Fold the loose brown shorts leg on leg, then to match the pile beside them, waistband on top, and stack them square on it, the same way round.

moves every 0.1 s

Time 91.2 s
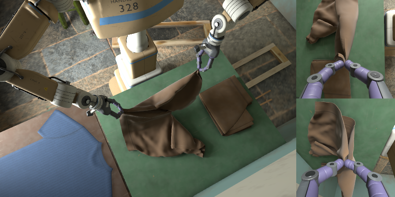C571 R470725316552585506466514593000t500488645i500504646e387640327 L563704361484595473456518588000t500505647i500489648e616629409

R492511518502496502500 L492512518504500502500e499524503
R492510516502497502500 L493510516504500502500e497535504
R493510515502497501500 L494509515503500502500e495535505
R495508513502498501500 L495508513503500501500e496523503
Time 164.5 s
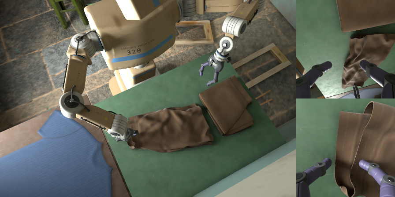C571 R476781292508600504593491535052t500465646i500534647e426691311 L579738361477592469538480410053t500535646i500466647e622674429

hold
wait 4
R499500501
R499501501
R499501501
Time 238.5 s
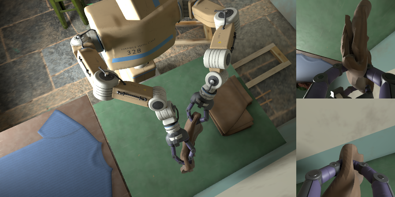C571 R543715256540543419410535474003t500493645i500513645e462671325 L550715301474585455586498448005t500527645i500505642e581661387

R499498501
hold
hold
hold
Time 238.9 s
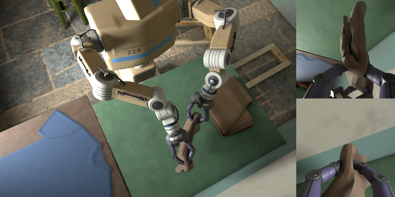C571 R543714256541542419410535473003t500493645i500513645e462671325 L550714301475585454586498448005t500527645i500505642e581661387

hold
hold
hold
hold
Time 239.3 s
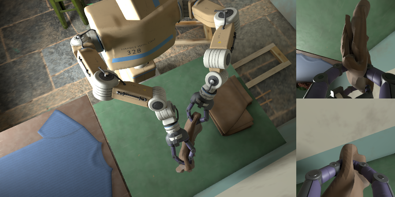C571 R543715256541542419410535473003t500493645i500513645e462671325 L550714301475585454586498448005t500527645i500505642e581661387

hold
hold
hold
hold
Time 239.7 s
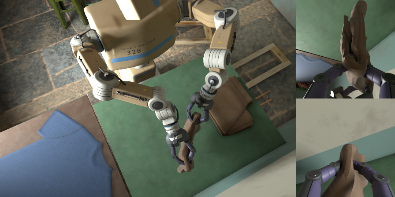C571 R543715256541542419410535473003t500493645i500513645e462671325 L550714301475585454586498448005t500527645i500505642e581661387

hold
hold
hold
hold
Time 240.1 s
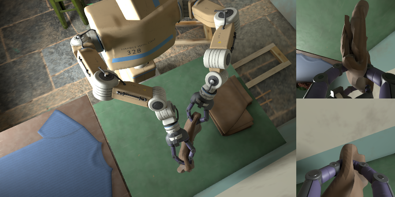C571 R543715256541542419410535473003t500493645i500513645e462671325 L550714301475585454586498448005t500527645i500505642e581661387

hold
hold
hold
hold
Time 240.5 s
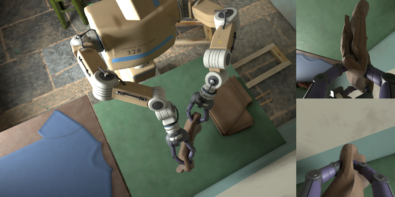C571 R543715256541542419410535473003t500493645i500513645e462671325 L550714301475585454586498448005t500527645i500505642e581661387

hold
hold
hold
hold
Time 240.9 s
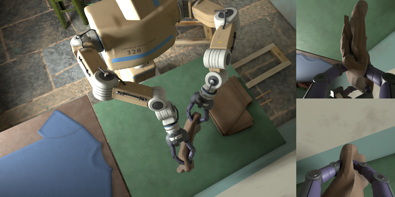C571 R543715256541542419410535473003t500493645i500513645e462671325 L550714301475585454586498448005t500527645i500505642e581661387

hold
hold
hold
hold
hold
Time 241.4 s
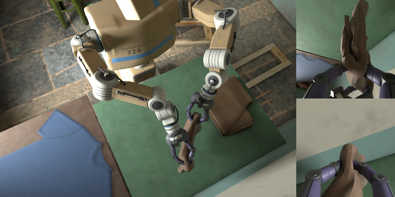C571 R543715256541542419410535473003t500493645i500513645e462671325 L550714301475585454586498448005t500527645i500505642e581661387

hold
hold
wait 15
B501502505
B502505515
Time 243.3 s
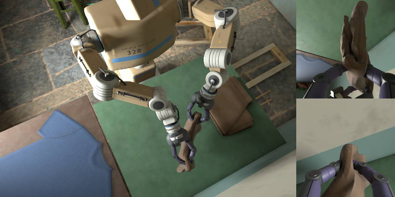C571 R546715257542542420411536472003t500493645i500513645e463671325 L552714302475585454586498449005t500527645i500505642e581661388

B503510528
B505515540
B507519552
B507521560
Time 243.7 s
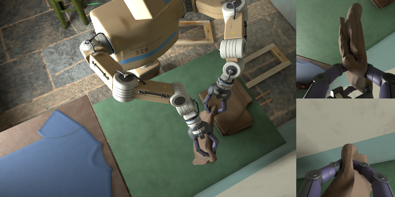C571 R569715265550542425414535463003t500493645i500513645e481671323 L571714310480585452591498459005t500527645i500505642e591661400

B508524568
L498498503 B509526572
B509527574
B508528575
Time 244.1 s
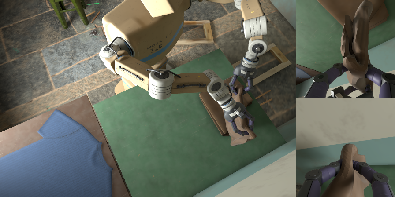C571 R613715288565542437424535445003t500493645i500512644e513671326 L604715332491585449598498480005t500527645i500505642e605661424

B508526572
B508524568
B507522562
L498499500500500500500t500475491 B506520554
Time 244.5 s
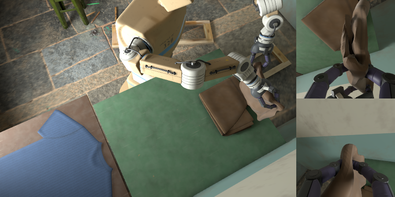C571 R652715322578542453439535429003t500493645i500512644e544671335 L634714364503585448600498502005t500527645i500506642e612661451

B505516542
B505512533
B503507519
hold
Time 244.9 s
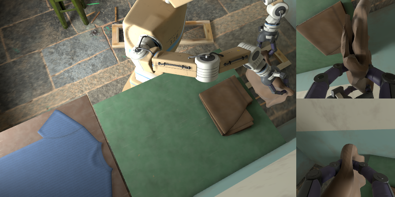C571 R664715337581542460445535425003t500493645i500512644e557671342 L643715377507585448599498511005t500527645i500506642e614661464

hold
hold
hold
hold
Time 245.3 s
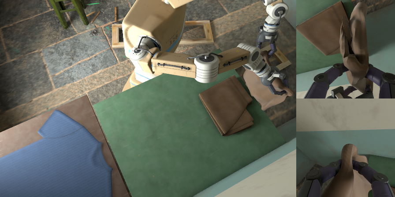C571 R664715336581542460445535425003t500493645i500512644e557671342 L642714376507585448599498510005t500527645i500506642e614661464

hold
hold
hold
hold
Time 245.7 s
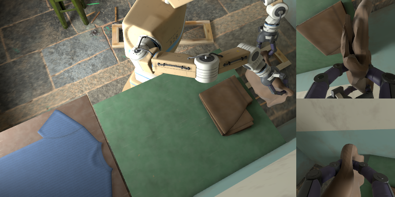C571 R664715336581542460445535425003t500493645i500512644e557671342 L642715376507585448599498510005t500527645i500506642e614661464

hold
hold
hold
hold
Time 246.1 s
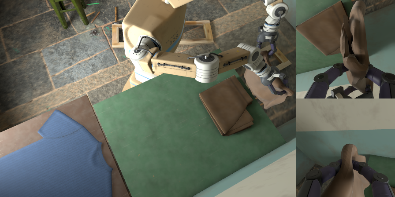C571 R664715336581542460445535425003t500493645i500512644e557671342 L642715376507585448599498510005t500527645i500506642e614661464

hold
hold
hold
hold
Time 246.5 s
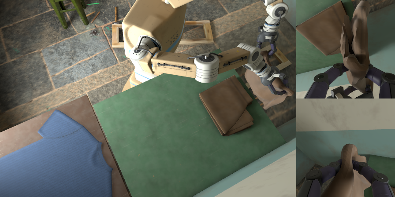C571 R664715336581542460445535425003t500493645i500512644e557671342 L642715376507585448599498510005t500527645i500506642e614661464

hold
hold
hold
hold
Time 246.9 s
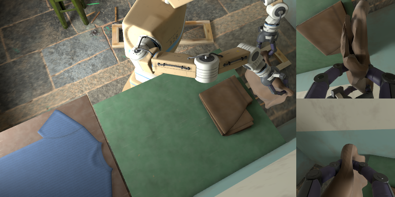C571 R664715336581542460445535425003t500493645i500512644e557671342 L642715376507585448599498510005t500527645i500506642e614661464

hold
hold
hold
hold
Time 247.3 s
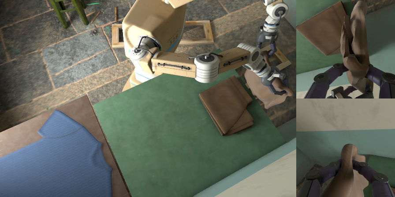C571 R664715336581542460445535425003t500493645i500512644e557671342 L642715376507585448599498510005t500527645i500506642e614661464

hold
hold
hold
hold
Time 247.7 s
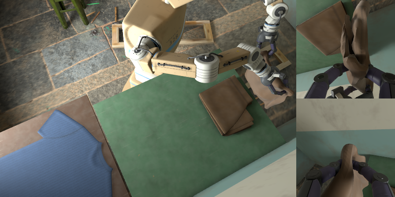C571 R664715336581542460445535425003t500493645i500512644e557671342 L642715376507585448599498510005t500527645i500506642e614661464

hold
hold
hold
hold
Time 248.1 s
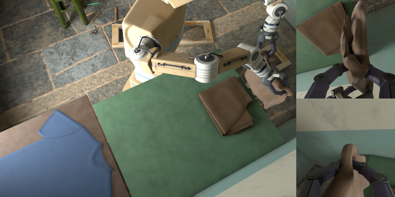C571 R664715336581542460445535425003t500493645i500512644e557671342 L642715376507585448599498510005t500527645i500506642e614661464

hold
hold
hold
hold
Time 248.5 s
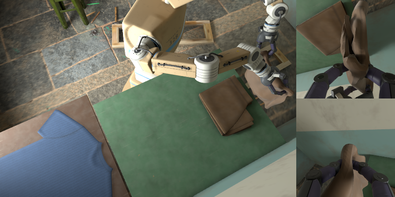C571 R664715336581542460445535425003t500493645i500512644e557671342 L642715376507585448599498510005t500527645i500506642e614661464

hold
hold
hold
hold
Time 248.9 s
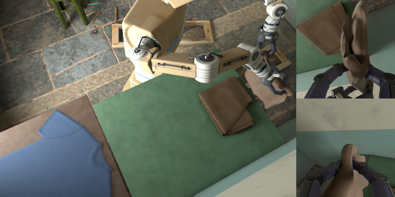C571 R664715336581542460445535425003t500493645i500512644e557671342 L642715376507585448599498510005t500527645i500506642e614661464

hold
hold
hold
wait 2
R499499501 L499500501
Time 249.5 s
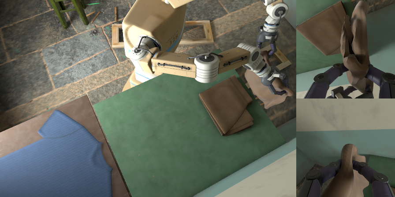C571 R664715336581542460445535425003t500493645i500512644e557671342 L642715376507585448599498510005t500527645i500506642e614661464

R500501501500500499500 L500501502
R501504501501499498500 L502503502501500500500
R501505501501499498500 L503505502
R501507501500499498500 L502508502501500499500
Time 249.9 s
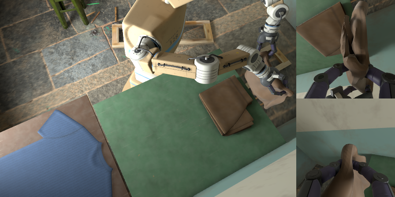C571 R665716337582541461446537425003t500493645i500512644e558672341 L643716376507586449599498510005t500527645i500506642e615662463

R501509502500499498500 L502510503
R500511502501499498500 L501511502
R499511500 L500510501501499500500
R496510498500500501500 L495510499500499500500
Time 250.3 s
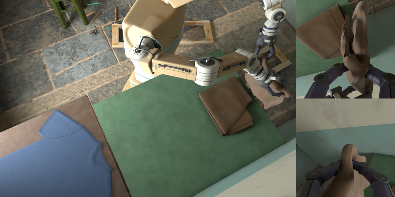C571 R666722337584539462447539424003t500493645i500512644e558676340 L645722377507586450599498510005t500527645i500506642e616664463

R491508496500501504500 L490509497499500500500
R488508495500502505500 L487509496498500501500
R488508495499502505500 L485509495498500501500
R489510495499502505500 L486510495
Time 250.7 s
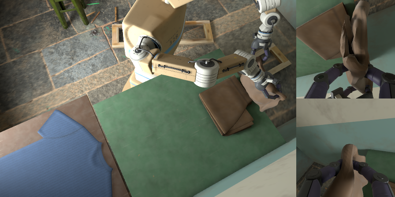C571 R662726335580545460443535425003t500493645i500512644e558676339 L640726375507585448599499511005t500527645i500506642e618667464

R490511495500502504500 L488511495499501501500
R490512496500501503500 L489512496498501501500
R490512496500501503500 L489513497
R490511497500502503500 L489512497499500501500
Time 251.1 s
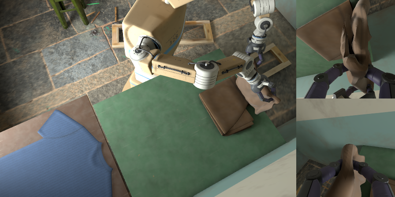C571 R658731333577548459441532426003t500493645i500512644e558677338 L636732372505584446600500510005t500527645i500506642e620671464

R490511496500502503500 L488511495499500501500
R489510495500502503500 L488509495498500501500
R488508494501502503500 L487508495
R487507495501502503500 L486508495498500500500
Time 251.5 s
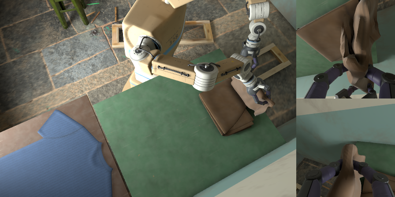C571 R654737330573552456436530429003t500493645i500512644e557679336 L631737370504583445600502510005t500527645i500506642e621674463

R487507495501501503500 L486508494498501500500
R487508494501501503500 L486509495498500501500
R488509495500502503500 L487509495498500501500
R488509495500502503500 L487509495
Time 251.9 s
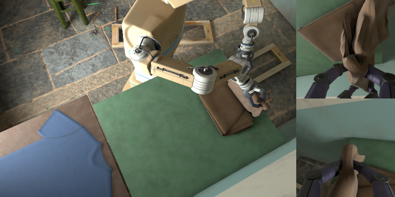C571 R648742328570556455434527430003t500493645i500512644e556679333 L625742367503582442600503509005t500527645i500506642e622678462

R488509496501501503500 L487510496499501501500
R488510495501501503500 L487510496498501501500
R488511495501501503500 L488511496498500501500
R489510495501502503500 L488510496498500502500
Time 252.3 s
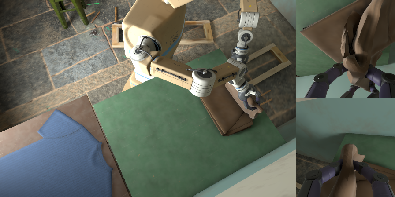C571 R644746326567559455432526432003t500493645i500512644e555681331 L621746365502581441600504508005t500527645i500506642e622682460

R489510496501502503500 L488510496
R489510497500501503500 L489511496498500501500
R490510496500501503500 L490511497498501501500
R491509497501501503500 L491509498499501501500
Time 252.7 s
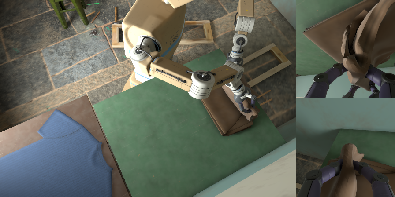C571 R639752323563562454429523434003t500493645i500512644e554682329 L616752362499579439600507507005t500527645i500506642e622686459

R492507498 L492507498499500501500
R494505499500500501500 L493506498499500501500
R495504499500500501500 L495505499
R496503500 L497503501
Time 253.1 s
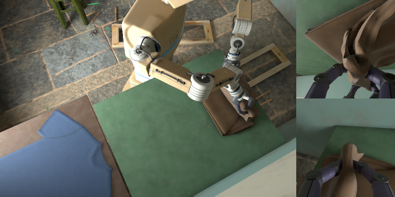C571 R637755322562564454428522434003t500493645i500512644e554684328 L613756361498579438599508507005t500527645i500506642e622689458

L498501501499500501500e500500500
hold
R499499501 L499498501500500500500
hold
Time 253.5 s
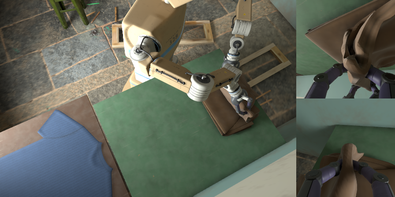C571 R637756322561564454428522434003t500493645i500512644e554684327 L613756361497578438599509507005t500527645i500506642e622689458

hold
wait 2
L500498502
R499498502
hold
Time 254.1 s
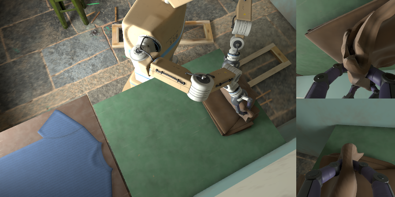C571 R637756322561564454428522434003t500493645i500512644e554684328 L613756361498578438599508507005t500527645i500506642e622688458

hold
R499498501
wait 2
R498500501500500501500 L498500501
R496502500501500501500 L496502500499500501500
R494504498501501501500 L494505499
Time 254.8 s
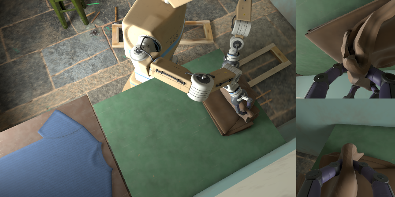C571 R636757322561565455428522434003t500493645i500512644e553684327 L612757361497578438599509507005t500527645i500506642e622689458

R492506497501501502500 L492507497498501501500
R491508497501501502500 L491508496498501502500
R490509496501500502500 L490509497498500502500
R489508496501500502500 L489509496497500502500
